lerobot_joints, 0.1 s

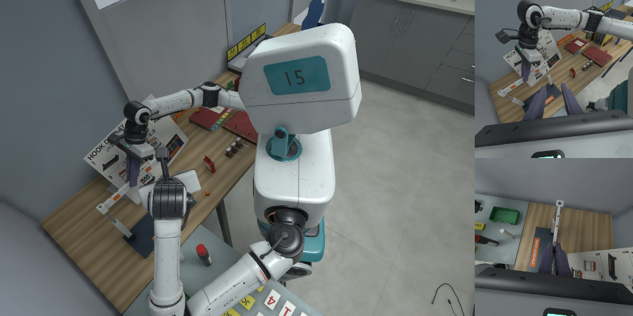R joints 93 11 -69 72 -94 82 -1, 575 61 273, 24 43 -87, 88 -48 0, 7. L joints 84 45 -26 122 -74 100 20, 373 115 416, 35 -61 -71, -87 -50 0, 38. Torso joints 391. Base. Camera 106 470 1012, 13 -59 -79, -99 -15 -5
{"right_j1.pos": 92.7, "right_j2.pos": 11.3, "right_j3.pos": -68.6, "right_j4.pos": 72.0, "right_j5.pos": -94.0, "right_j6.pos": 81.8, "right_j7.pos": -1.2, "right_grip.pos": 6, "left_j1.pos": 84.0, "left_j2.pos": 45.3, "left_j3.pos": -25.8, "left_j4.pos": 121.9, "left_j5.pos": -74.3, "left_j6.pos": 99.5, "left_j7.pos": 20.2, "left_grip.pos": 30, "t1.pos": 391.4, "forward.pos": 0.0, "left.pos": 0.0, "turn_left.pos": 0.0}

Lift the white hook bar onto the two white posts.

{"right_j1.pos": 91.8, "right_j2.pos": 11.7, "right_j3.pos": -69.0, "right_j4.pos": 73.2, "right_j5.pos": -94.4, "right_j6.pos": 81.1, "right_j7.pos": -0.6, "right_grip.pos": 0, "left_j1.pos": 84.0, "left_j2.pos": 45.3, "left_j3.pos": -25.8, "left_j4.pos": 122.0, "left_j5.pos": -74.3, "left_j6.pos": 99.5, "left_j7.pos": 20.2, "left_grip.pos": 30, "t1.pos": 391.5, "forward.pos": 0.0, "left.pos": 0.0, "turn_left.pos": 0.0}
